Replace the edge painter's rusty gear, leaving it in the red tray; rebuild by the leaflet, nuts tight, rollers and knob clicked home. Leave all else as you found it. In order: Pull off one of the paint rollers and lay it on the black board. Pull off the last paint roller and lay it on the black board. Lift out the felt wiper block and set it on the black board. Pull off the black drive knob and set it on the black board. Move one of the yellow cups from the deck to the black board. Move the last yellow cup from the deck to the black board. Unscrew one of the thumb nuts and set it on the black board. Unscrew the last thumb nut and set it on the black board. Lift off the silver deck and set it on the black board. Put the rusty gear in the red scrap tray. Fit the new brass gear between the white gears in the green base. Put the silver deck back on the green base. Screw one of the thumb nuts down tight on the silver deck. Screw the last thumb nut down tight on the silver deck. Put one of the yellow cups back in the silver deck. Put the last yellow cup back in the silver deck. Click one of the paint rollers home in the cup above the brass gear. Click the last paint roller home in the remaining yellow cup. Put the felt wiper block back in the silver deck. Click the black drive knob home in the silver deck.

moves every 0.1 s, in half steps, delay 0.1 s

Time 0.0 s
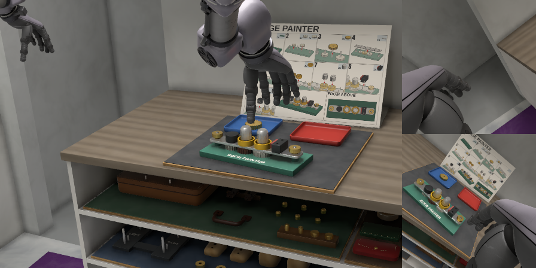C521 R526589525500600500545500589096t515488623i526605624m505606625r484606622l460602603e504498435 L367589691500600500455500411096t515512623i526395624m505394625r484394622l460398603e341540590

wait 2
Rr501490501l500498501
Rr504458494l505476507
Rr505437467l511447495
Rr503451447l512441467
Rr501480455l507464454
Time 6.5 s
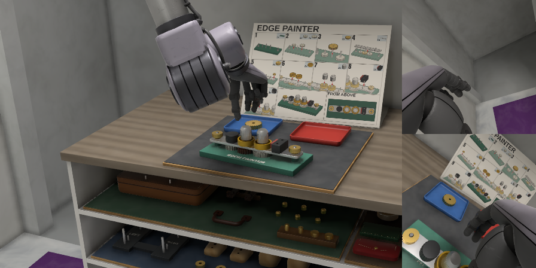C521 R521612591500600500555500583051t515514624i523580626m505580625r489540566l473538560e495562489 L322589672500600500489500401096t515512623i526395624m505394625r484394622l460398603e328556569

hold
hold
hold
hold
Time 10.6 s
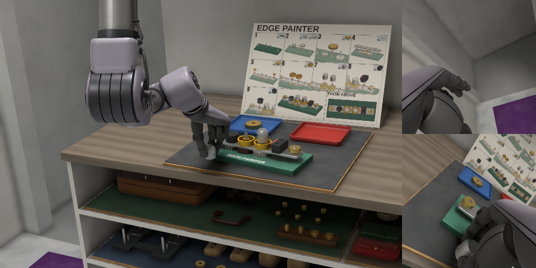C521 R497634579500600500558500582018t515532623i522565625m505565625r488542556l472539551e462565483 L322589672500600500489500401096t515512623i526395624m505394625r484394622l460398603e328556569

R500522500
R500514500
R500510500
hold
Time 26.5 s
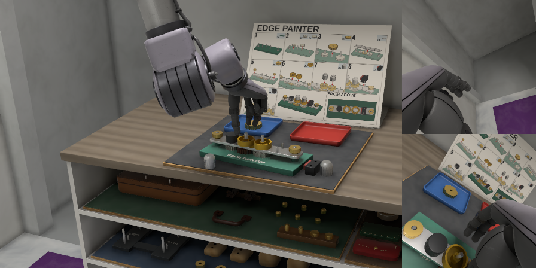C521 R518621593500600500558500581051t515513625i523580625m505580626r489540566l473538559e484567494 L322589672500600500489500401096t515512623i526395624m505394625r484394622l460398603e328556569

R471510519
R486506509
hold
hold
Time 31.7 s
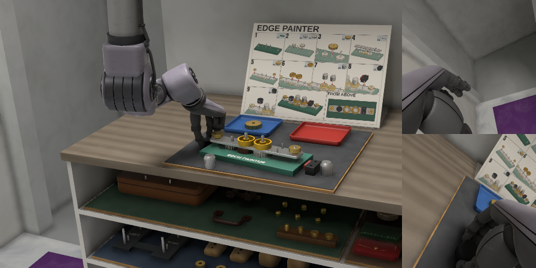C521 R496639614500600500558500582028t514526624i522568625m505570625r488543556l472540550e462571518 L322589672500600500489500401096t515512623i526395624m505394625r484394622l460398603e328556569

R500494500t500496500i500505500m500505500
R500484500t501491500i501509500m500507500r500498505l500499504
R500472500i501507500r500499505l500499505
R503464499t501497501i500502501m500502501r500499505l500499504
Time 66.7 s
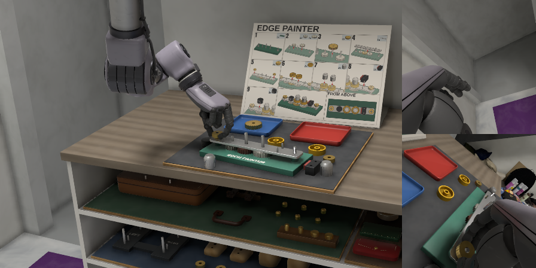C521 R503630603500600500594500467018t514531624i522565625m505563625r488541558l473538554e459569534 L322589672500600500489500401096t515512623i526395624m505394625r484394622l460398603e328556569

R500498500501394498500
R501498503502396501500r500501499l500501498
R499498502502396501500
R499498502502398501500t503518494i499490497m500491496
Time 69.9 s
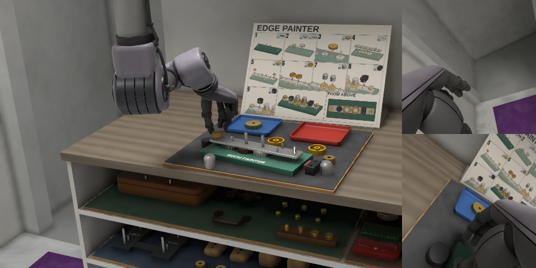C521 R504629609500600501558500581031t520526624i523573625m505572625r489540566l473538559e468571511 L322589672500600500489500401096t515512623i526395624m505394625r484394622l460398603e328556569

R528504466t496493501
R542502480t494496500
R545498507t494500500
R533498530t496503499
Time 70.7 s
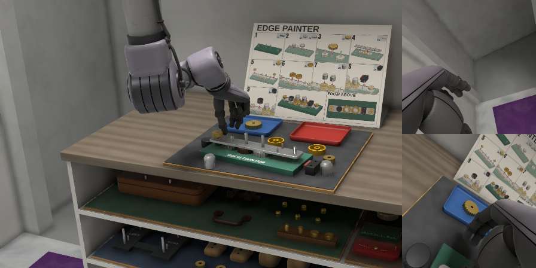C521 R510629613500600500558500581033t510524624i523573625m505572625r489540566l473538559e473571515 L323589672500600500489500401096t515512623i526395624m505394625r484394622l460398603e328556569

R456504485t506498501
R470504467t505494501
R489504457t503491502
R504506457t499489501
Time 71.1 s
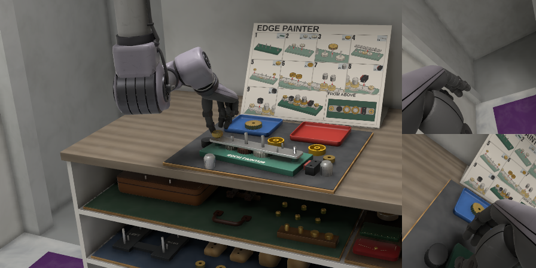C521 R504629610500600501558500581029t519528623i523573625m505572625r489540566l473538559e469571513 L322589672500600500489500401096t515512623i526395624m505394625r484394622l460398603e328556569

R510504469t496490501
Rt494493500
Rt496498500
Rt499503500
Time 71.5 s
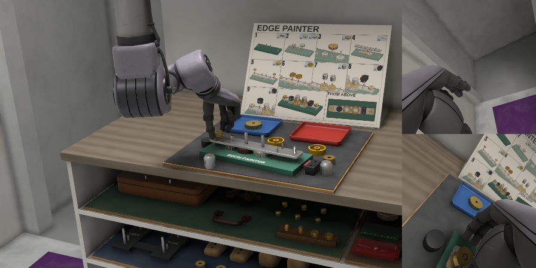C521 R505629606500600500558500581041t515516625i523573625m505572625r489540566l473538559e469571507 L322589672500600500489500401096t515512623i526395624m505394625r484394622l460398603e328556569

R501502496t500504500
R517502494t500504500
R534500494t500503500
R541498510t500504499
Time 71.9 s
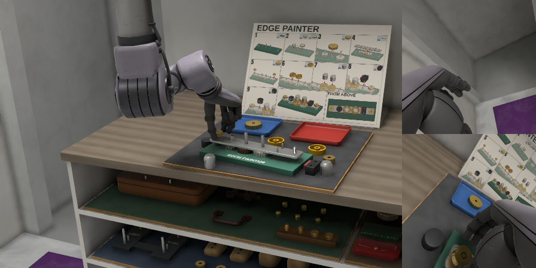C521 R508630604500600500558500581039t515518625i523573625m505572625r489540566l473538559e472571507 L322589672500600500489500401096t515512623i526395624m505394625r484394622l460398603e328556569

R533498530t500505499
R509498544
R485498544t501503500
R466500527
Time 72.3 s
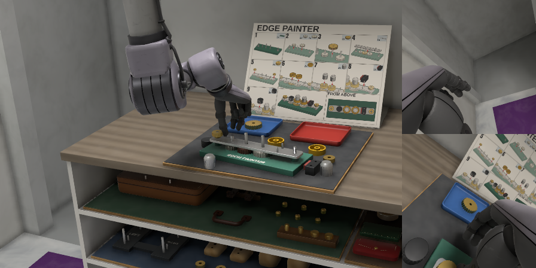C521 R512629611500600500558500581033t512524624i523573625m505572625r489540566l473538559e475571513 L323589672500600500489500401096t515512623i526395624m505394625r484394622l460398603e328556569

R454502508t503499500
R459502484t503496501
R470504467t503494501
R490504460t501491501
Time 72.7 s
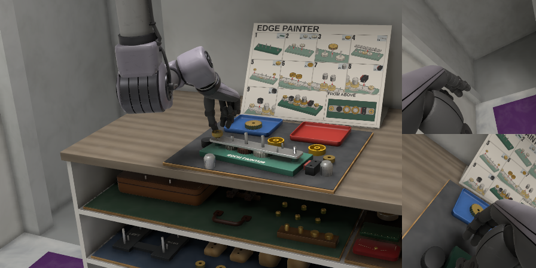C521 R505629612500600501558499581029t517529623i523573625m505572625r489540566l473538559e470571514 L322589672500600500489500401096t515512623i526395624m505394625r484394622l460398603e328556569

R508506456t498490501
R528504466t496490501
R541502477t493494501
R543498506t494499500
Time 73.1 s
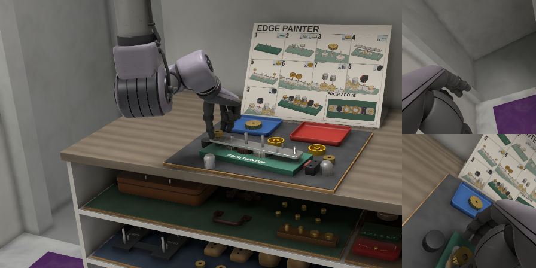C521 R508630604500600500559500581041t516516625i523573625m505572625r489540566l473538559e472571507 L322589672500600500489500401096t515512623i526395624m505394625r484394622l460398603e328556569

R532498529t497502500
R507498542t500504500
R486498542t502506500
R466500527t504505500
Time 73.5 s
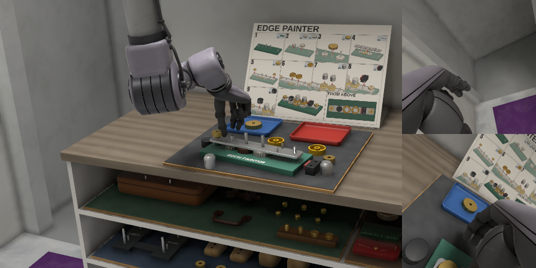C521 R512629611500600500558500581038t509519624i523573625m505572625r489540566l473538559e475571513 L323589672500600500489500401096t515512623i526395624m505394625r484394622l460398603e328556569

R453500510t507504500
R456502487t507499500
R470506467t504495501
R491504458t502493501
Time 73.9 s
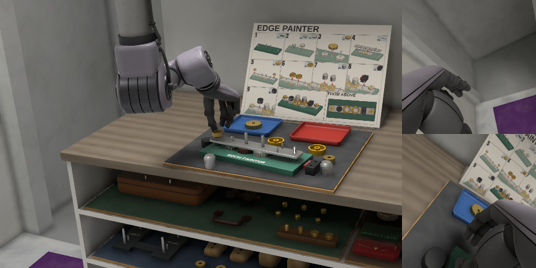C521 R504629612500600500558500581030t518528623i523573625m505572625r489540566l473538559e470571514 L322589672500600500489500401096t515512623i526395624m505394625r484394622l460398603e328556569

R505502459t498498501i500499500m500498500
R506500468t495502500i500496500m500495500
R499498476t495500500
R494498489i500496500m500495500
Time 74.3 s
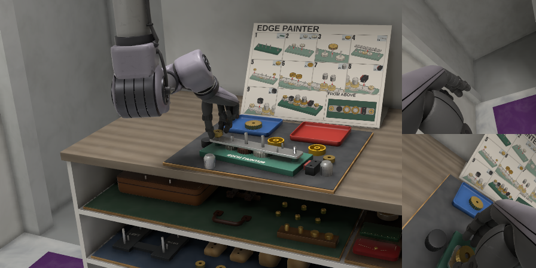C521 R504629604500600500558500581030t516524624i523570625m505568625r489540566l473538559e468571506 L322589672500600500489500401096t515512623i526395624m505394625r484394622l460398603e328556569

Ri500496500m500495500
Ri500496500m500495500
R501500498500494500500i500496500m500495500
R501500498500472500500i500496500m500500499
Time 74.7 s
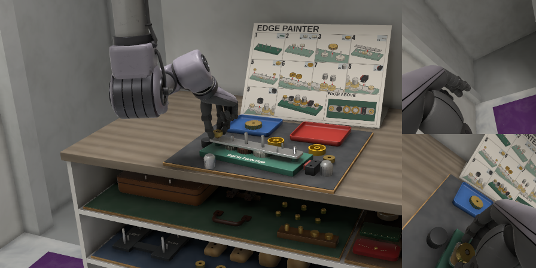C521 R503629604500600500558500581027t515523624i522565625m505564626r489540566l473538559e468571506 L322589672500600500489500401096t515512623i526395624m505394625r484394622l460398603e328556569

R501500498500444500500i500496500m500501499
R501500498500418500500t500504499i500499500m500497499
R501500498500404500500t500511498i500497499m500493499r500500498l500500498
R501498498500400500500t501518496i499493497m500490497r500500497
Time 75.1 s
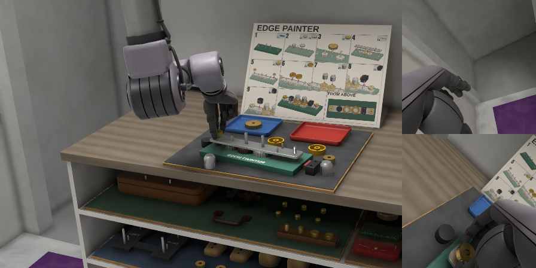C521 R504629604501600500510500599022t515526624i522564625m505562625r489540565l473538559e481569502 L322589672500600500489500401096t515512623i526395624m505394625r484394622l460398603e328556569

R501498498499394502500t502520495i499490497m500489496r500500497l500500497
R501498498499396502500t502518495i499490497r500500497
R501498498499396502500t502519494i499489497m500488495r500500497l500500498
R500498500501410503500r500500497l500500498
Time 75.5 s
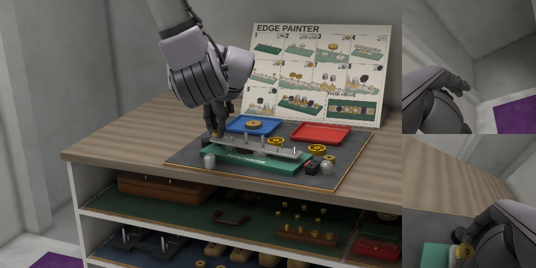C521 R503629603501600500441501581019t515528624i522563625m505561625r489540561l473538556e499565509 L322589672500600500489500401096t515512623i526395624m505394625r484394622l460398603e328556569

R500496500500422504500r500500497l500500498
R500492500499452502500
R500488500r500501498l500501498
R501490498
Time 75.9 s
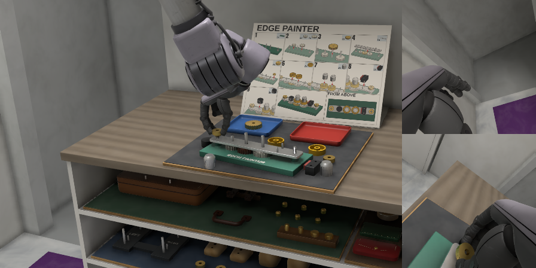C521 R504628604500600501416500555019t515528624i522563625m505561625r489540558l473538554e503564517 L322589672500600500489500401096t515512623i526395624m505394625r484394622l460398603e328556569

hold
Rr500501499l500501498
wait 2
Rr500501499l500501500
hold
R502498501
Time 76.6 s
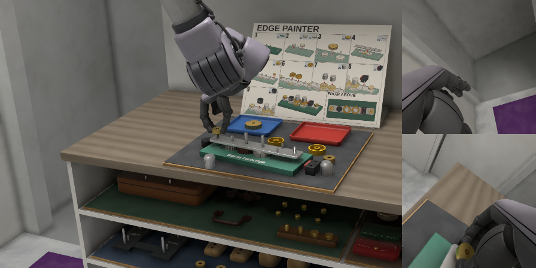C521 R504627603500600500416500555019t515528624i522563625m505561625r488542556l472540551e504563517 L322589672500600500489500401096t515512623i526395624m505394625r484394622l460398603e328556569

hold
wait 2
R503498499
R503494499
R501488498
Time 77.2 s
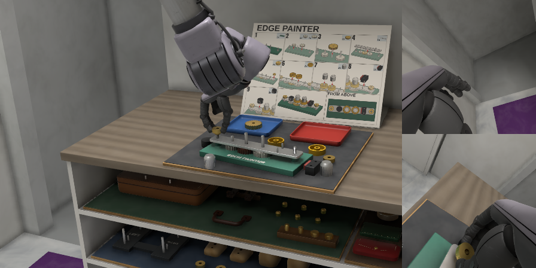C521 R504627603500600500416500555019t515528624i522563625m505561625r488543556l472540551e504563517 L322589672500600500489500401096t515512623i526395624m505394625r484394622l460398603e328556569

R504482501
R511482515
R521490534500502500500
R532504551
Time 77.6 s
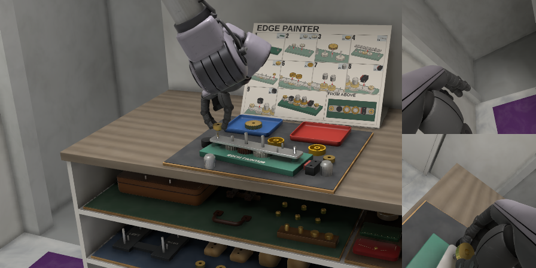C521 R505624605500600500416500555019t515528624i522563625m505561625r488543556l472540551e506562519 L322589672500600500489500401096t515512623i526395624m505394625r484394622l460398603e328556569

R540520558500504500500
R537538555500504500500
R529550546500504500500
R517552528500504500500
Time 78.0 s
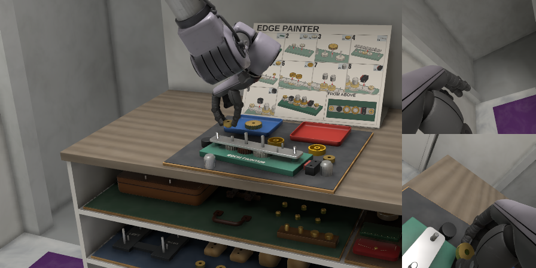C521 R513629616500600500418500557019t515528624i522563625m505561625r488543556l472540551e504561535 L323589672500600500489500401096t515512623i526395624m505394625r484394622l460398603e328556569

R508544514
R501534503
R500522500
R501514498
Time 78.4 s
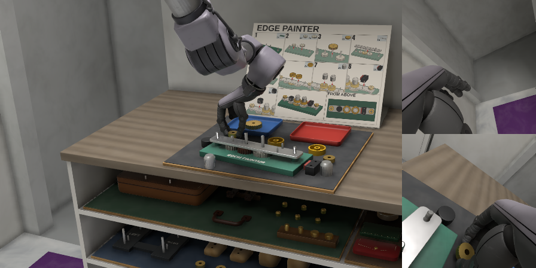C521 R514638619499600500419500558019t515528624i522563625m505561625r488543556l472540551e503560541 L322589672500600500489500401096t515512623i526395624m505394625r484394622l460398603e328556569

R502510501
hold
hold
hold
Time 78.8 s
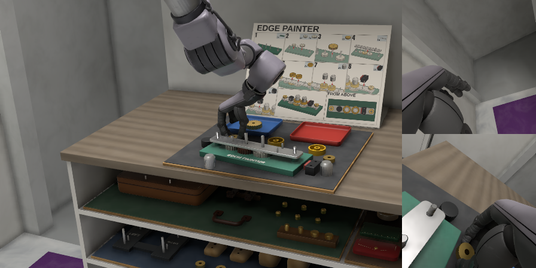C521 R515639619500600500419500558019t515528624i522563625m505561625r488543556l472540551e502560542 L322589672500600500489500401096t515512623i526395624m505394625r484394622l460398603e328556569

hold
Rt501510498i500495499m500494498
R500502500t500501500i500499500m500499500
Rt500499500i500501500m500501500
hold
R501496498t500500499i500501500m500501500
